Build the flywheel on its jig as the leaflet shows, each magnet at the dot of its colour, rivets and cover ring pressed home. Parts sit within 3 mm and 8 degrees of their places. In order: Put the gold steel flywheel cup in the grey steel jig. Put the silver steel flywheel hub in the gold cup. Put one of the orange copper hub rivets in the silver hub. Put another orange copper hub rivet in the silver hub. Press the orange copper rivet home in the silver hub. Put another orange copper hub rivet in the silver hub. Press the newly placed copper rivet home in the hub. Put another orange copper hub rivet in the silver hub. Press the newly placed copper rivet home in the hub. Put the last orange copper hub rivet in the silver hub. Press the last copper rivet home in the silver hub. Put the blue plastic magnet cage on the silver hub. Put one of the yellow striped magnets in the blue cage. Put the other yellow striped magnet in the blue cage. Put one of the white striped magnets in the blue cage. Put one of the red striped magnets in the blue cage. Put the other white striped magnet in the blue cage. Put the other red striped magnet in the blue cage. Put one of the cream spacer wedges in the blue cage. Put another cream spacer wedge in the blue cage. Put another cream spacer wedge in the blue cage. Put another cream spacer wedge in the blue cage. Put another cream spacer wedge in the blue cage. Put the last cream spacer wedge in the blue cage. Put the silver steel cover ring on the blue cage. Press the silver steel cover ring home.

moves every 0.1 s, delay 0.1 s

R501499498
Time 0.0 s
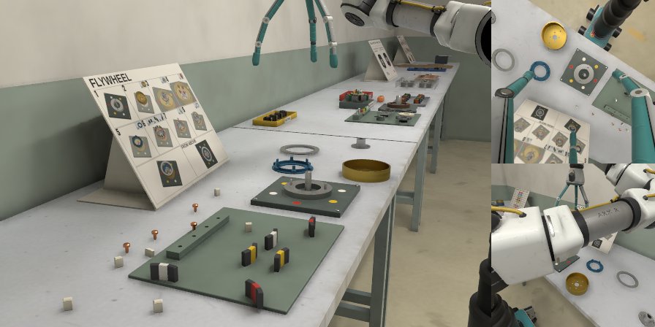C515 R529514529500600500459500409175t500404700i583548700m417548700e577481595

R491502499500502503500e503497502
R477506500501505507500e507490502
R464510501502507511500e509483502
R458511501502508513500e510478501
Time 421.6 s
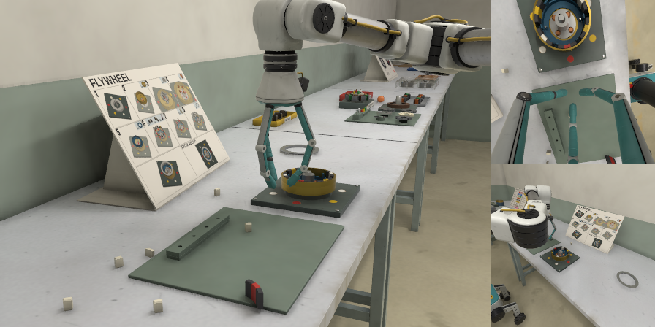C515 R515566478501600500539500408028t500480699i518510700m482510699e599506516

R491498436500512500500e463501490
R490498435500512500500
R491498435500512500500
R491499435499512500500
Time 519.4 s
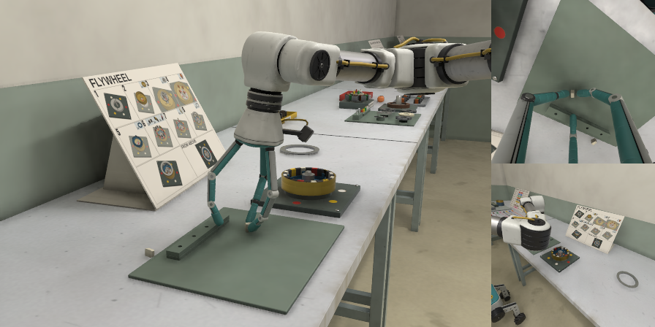C515 R500580464486599498462493408039t500484700i513508700m460524699e589517512

hold
R501499499
hold
hold
Rt500501500i498499500
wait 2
Rt500501500i498499500
Ri498499500
Rt500501500i498499500
Rt500502500i498499500
Ri498499499
Rt500502500
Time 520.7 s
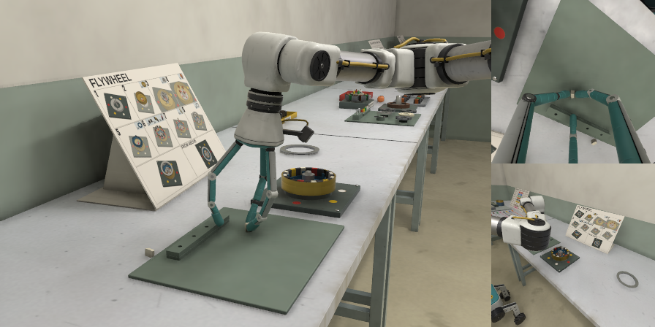C515 R500580464486599498462493408035t500487700i509505700m460524699e589517512

Rt500502500i499499500
Rt500502500
Rt500502500i499499500
Rt500502500
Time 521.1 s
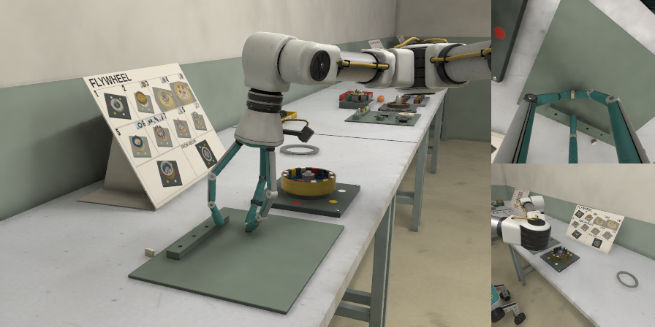C515 R500580464486599498462493408033t500489700i508505700m460524699e589517512

Rt500502500i498498500
Rt500503500
Rt500504499
Rt500505499i498497499
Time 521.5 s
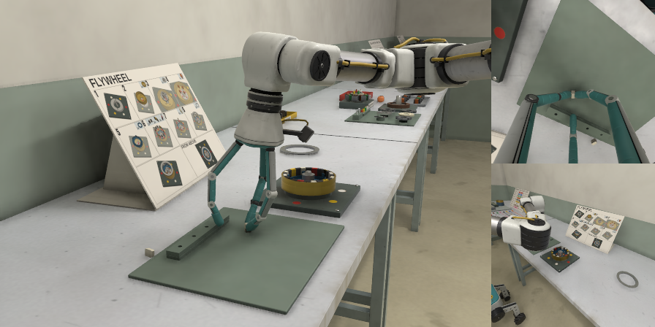C515 R500580464486599498462493408032t500490701i508505700m460524699e589517512

Ri499497499
hold
hold
R500498499
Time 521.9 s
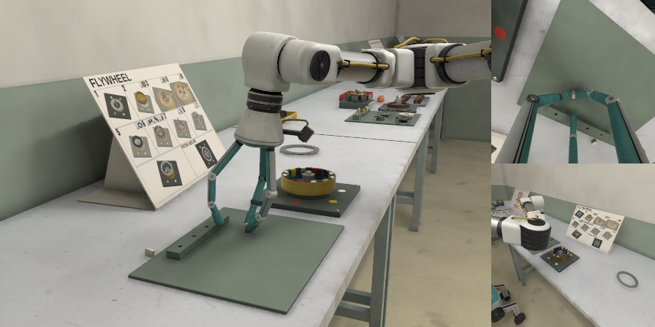C515 R500580464486599498462493408031t500492701i509506700m460524699e589517512

R500496499
R500495499
R501493499
R501491499
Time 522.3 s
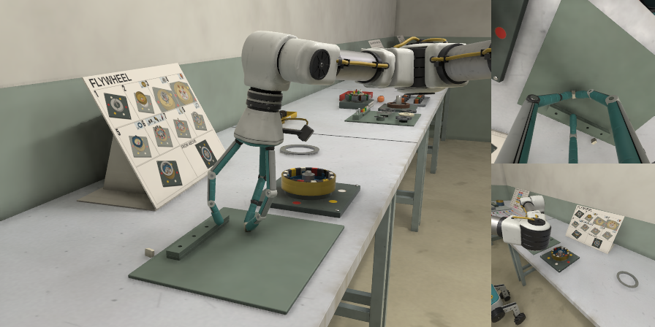C515 R500580464486599498462493408031t500492701i509506700m460524699e589516512

R501488499
R500485499
R500484499
R501484498
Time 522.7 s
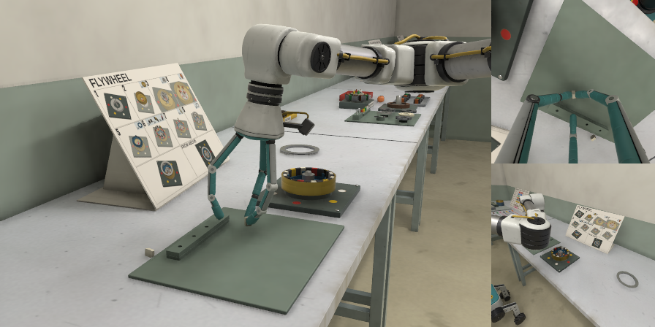C515 R500577464486599498462493408031t500492701i509506700m460524699e589515513

R501486498
R501489499
hold
R500497499
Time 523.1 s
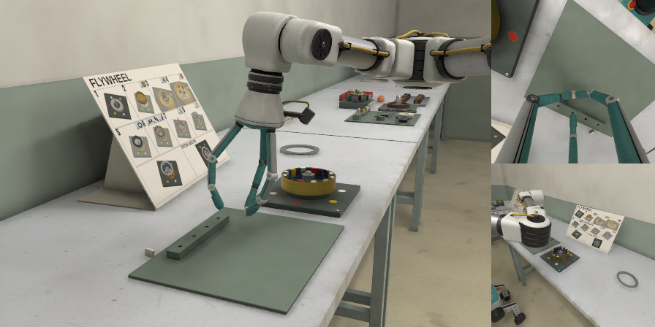C515 R500572464486599498462493408031t500492701i509506700m460524699e588513513

hold
hold
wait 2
R506485506500505500500
R511474513500509499500
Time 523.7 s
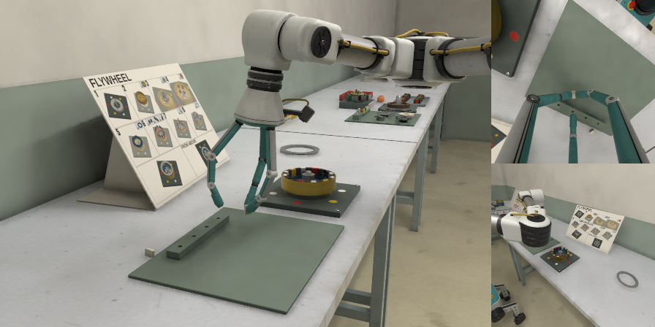C515 R500572464486599498462493408031t500492701i509506700m460524699e588513513

R517473521500513499500
R520484524500515499500e525488507
R521493528500517499500
R523497530500518499500
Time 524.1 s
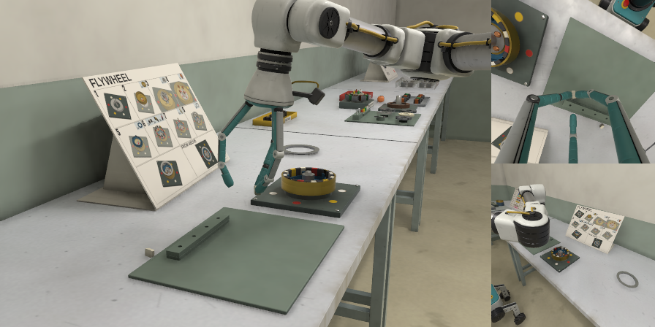C515 R505565470487599499451493413031t500492701i509506700m460524699e593510514

R524498531500519499500
R525498532500520499500
R527499534500521499500
R528499535500522499500
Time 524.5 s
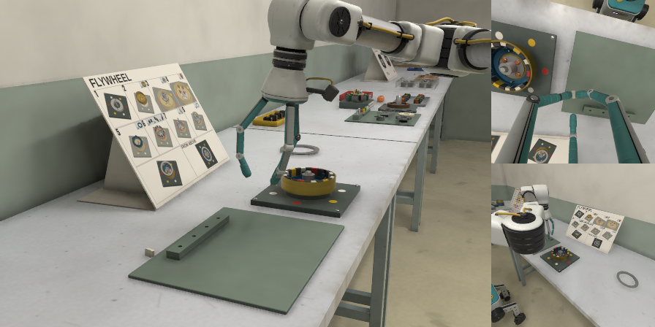C515 R512564481488599502433493426031t500492700i509506700m460524699e604508517

R529500535500522499500
R528499535501522499500
R528499535501522499500
R528499535501522500500
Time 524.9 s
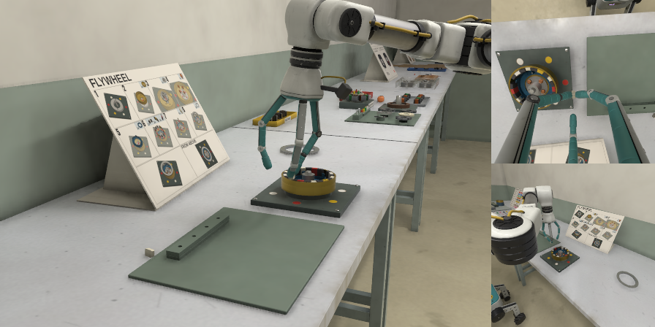C515 R523564496490599505415494448031t500492700i509506700m460524699e616507517

R528499534501522500500
R527499533501521500500
R525499532501520500500
R524499531501519501500
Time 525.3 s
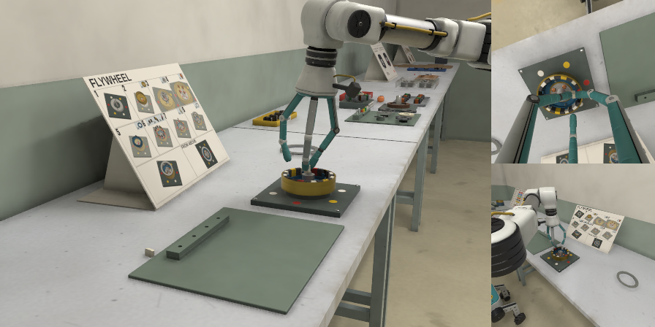C515 R531565506491599508405494469031t500492700i509506700m460524699e627505517

R523501529501518501500
R522502527501517501500
R520504524501516501500
R518505521501514501500
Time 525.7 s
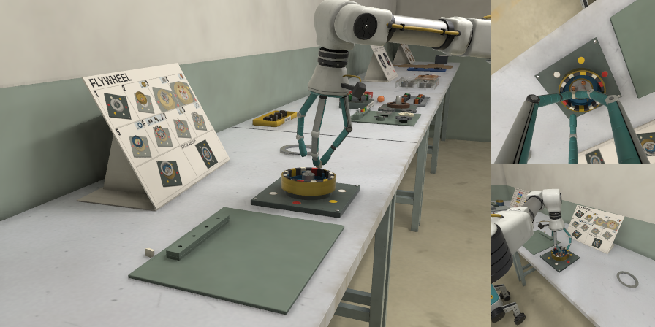C515 R540566518492599510401493493031t500492700i509506700m460524699e636504515

R513506514501509500500
R507505507
R501503501
R500501499
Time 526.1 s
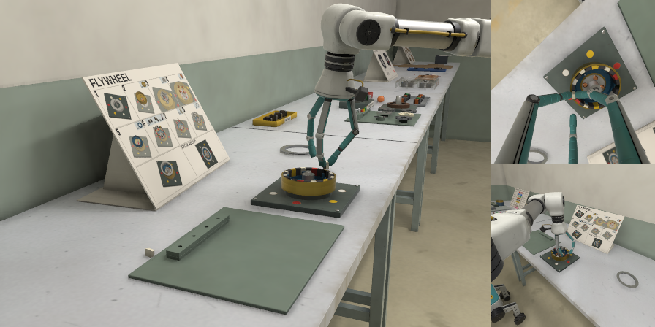C515 R544568523493599512400493503031t500492700i509506700m460524699e641503514

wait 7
R500498499
hold
R500499499
R500500499
R500501499
R500501499
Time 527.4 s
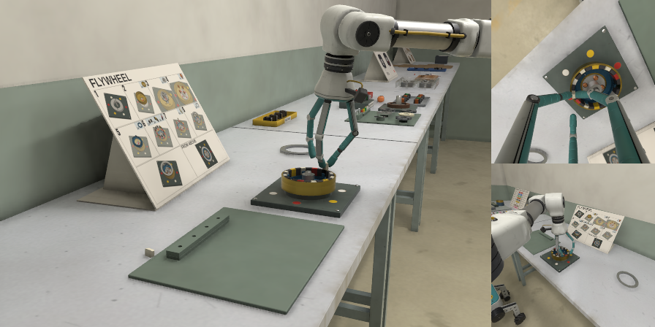C515 R544568524493599512400493503031t500492700i509506700m460524699e640503514

R500501499
R501501499
R501501499
R501501499
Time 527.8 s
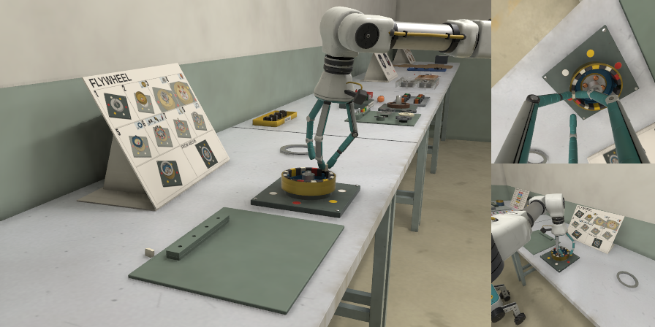C515 R544569524493599512400493503031t500492700i509506700m460524699e640503514

R500501499
hold
R500500498
hold
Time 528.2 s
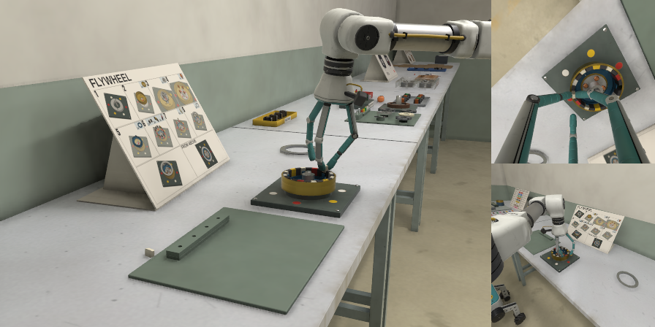C515 R544570524493599512400493503031t500492700i509506700m460524699e640503514

hold
hold
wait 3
Rt500499500i502501500
hold
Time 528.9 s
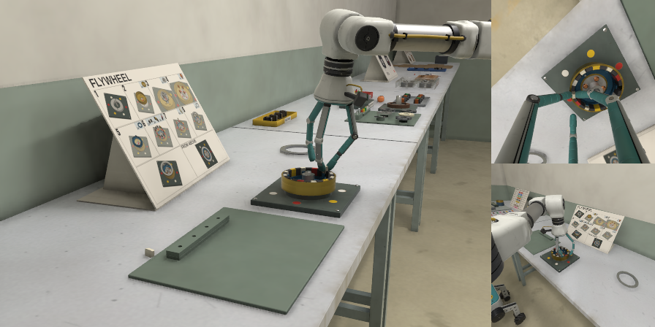C515 R544570524493599512400493503031t500492700i509506701m460524699e640503514

hold
Rt500499500
hold
Rt500499499
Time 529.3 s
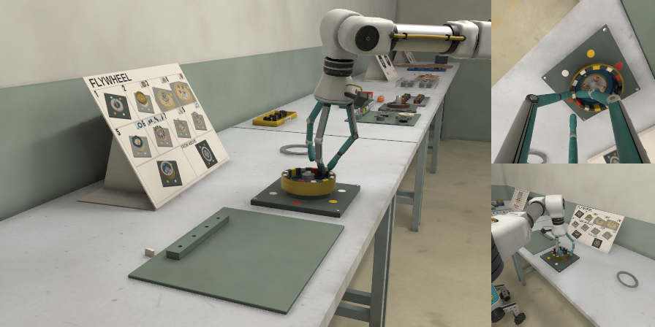C515 R544570524493599512400493503034t500491701i511507701m460524699e640503514

Rt500499499i501500499
Ri502500499
Rt500499499
Rt500498500
Rt500498500i501501500
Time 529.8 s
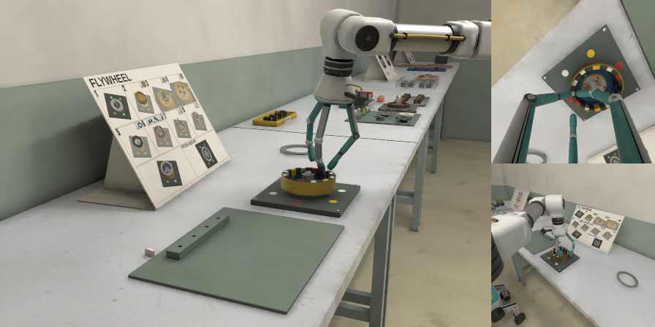C515 R544570524493599512400493503036t500488699i513507700m460524699e640503514

Rt500497500
hold
Rt500498500
R500497499
R500495499
R500492499
R501491499
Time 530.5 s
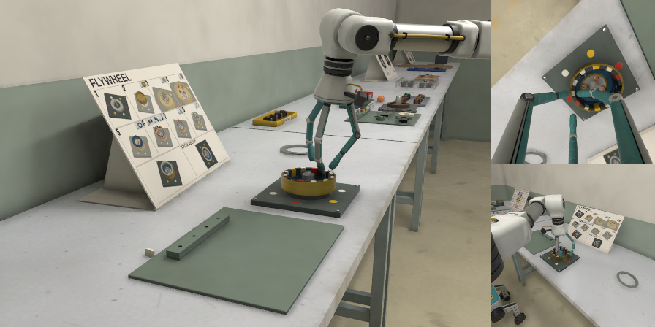C515 R544570524493599512400493503039t500485699i513508700m460524699e640503514

R501492499
hold
hold
hold
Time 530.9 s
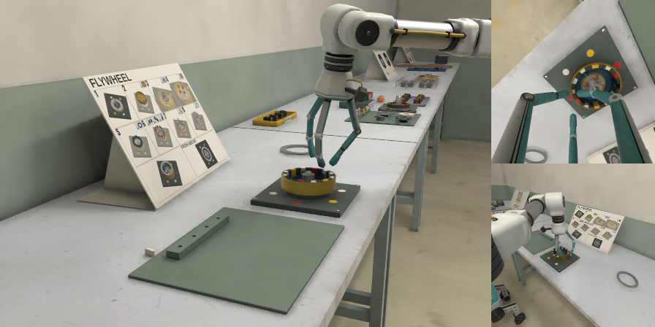C515 R544568524493599512400493503039t500485699i513508700m460524699e640503514

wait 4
R491493490500499500500
R482488482499498500500
R473488474499496499500e471502506
R469492471498496499500
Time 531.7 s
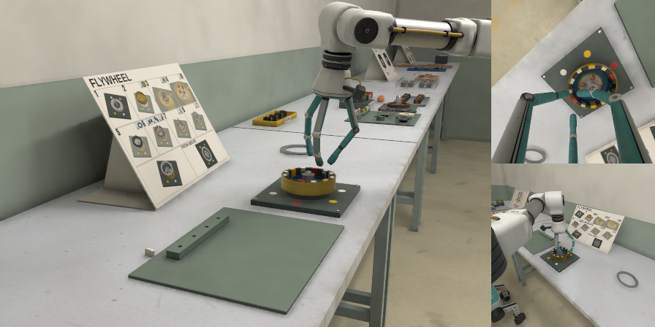C515 R542567523493599512400493502039t500485699i513508700m460523699e638503515

R467496468498495499500
R465498466498495499500
R462498464498494498500
R460498462498494498500e452506502
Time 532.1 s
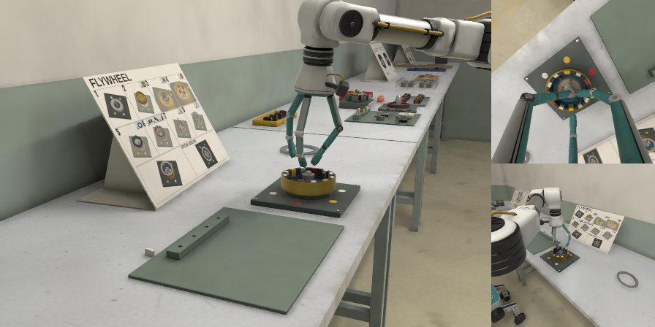C515 R530565511494599509400494497039t500485699i513508700m460524699e625505517

R458498461497494499500
R457499460497494499500
R456498459497494499500
R455498457497494499500
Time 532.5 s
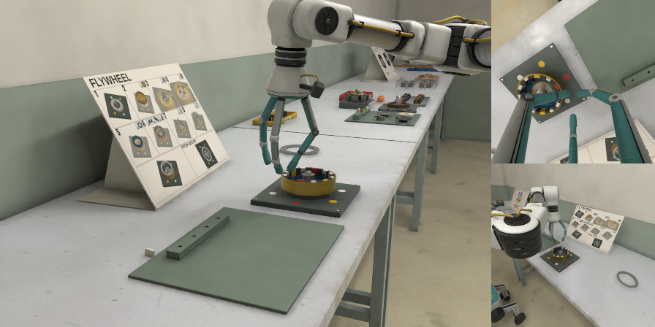C515 R518565500495600506401496490039t500485699i513508700m460524699e608507517

R454498457497493499500
R455499456497493499500e446502486
R455499456497493499500
R456499456497494499500
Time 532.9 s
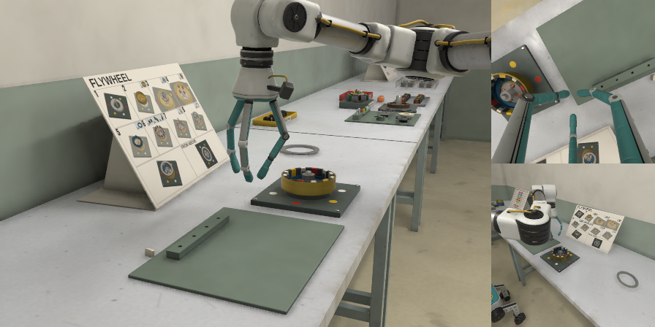C515 R503564486497600502401497483039t500485699i513508700m460524699e588509513

R456498458498494500500
R457498459498493500500
R457498460498493500500
R458498461497494500500
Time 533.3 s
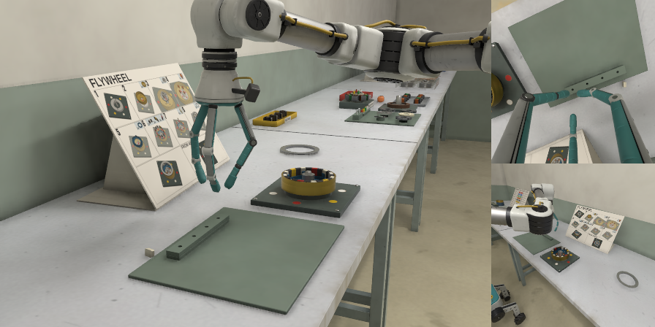C515 R486564470499600498403498475039t500485699i513508700m460524699e570509506

R460498462497494500500
R463498464497495500500e463497472
R465502466498495500500
R468507469498495500500
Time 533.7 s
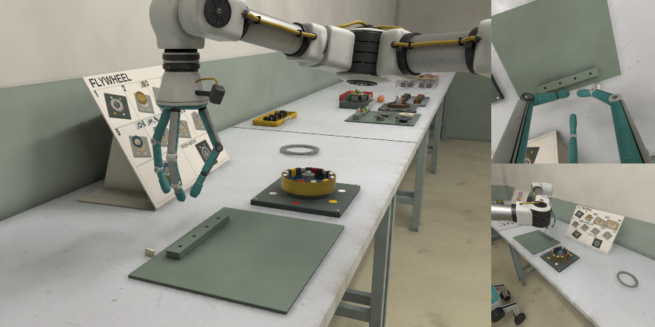C515 R472564457500600495405498468039t500485699i513508700m460524699e556509496

R475518475
R481526481499497500500
R486532485499498500500
R487532487499498501500
